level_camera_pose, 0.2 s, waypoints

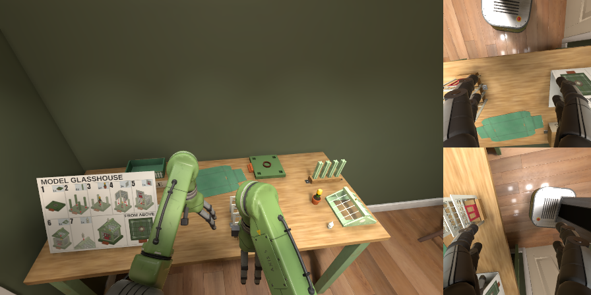R 79 621 280, 0 100 0, -2 0 -100, 126, tips 18 -74 147, 18 74 147, -18 74 147, -18 -74 147. L -100 621 381, 0 100 0, -100 0 2, 126, tips 18 74 147, 18 -74 147, -18 -74 147, -18 74 147. Base. Head 7 38. Camera 1592, 0 62 78, 100 0 0
R520655320500600500498500400126t500500500i500500500m500500500r500500500 L475655345500600500400500502126t500500500i500500500m500500500r500500500 B500500500 E500500

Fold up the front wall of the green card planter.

L475655345500600499400500502126 B547491515
